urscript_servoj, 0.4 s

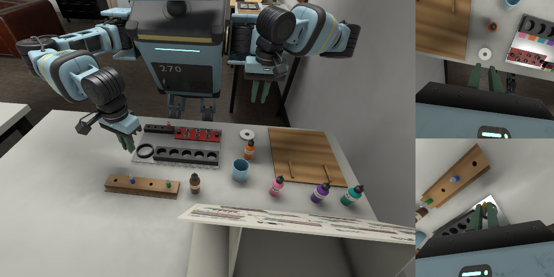R joints 125 24 -90 90 -85 91 -92, 538 -90 87, 1 1 -100, -37 -93 -1, 12. L joints 142 66 -87 125 -68 104 -118, 381 298 191, 0 0 -100, -1 -100 0, 18. Torso joints 380. Base. Camera 925 183 543, -70 -5 -71, -10 100 2
servoj([2.1789, 0.4206, -1.5795, 1.5670, -1.4799, 1.5899, -1.6127]) # right
rq_move(228) # right
servoj([2.4704, 1.1558, -1.5122, 2.1853, -1.1941, 1.8163, -2.0666]) # left
rq_move(213) # left
set_torso([0.380])
set_base([0.000, 0.000, 0.0000])

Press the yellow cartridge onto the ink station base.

servoj([2.1883, 0.4374, -1.5692, 1.7954, -1.4559, 1.5825, -1.1039]) # right
rq_move(254) # right
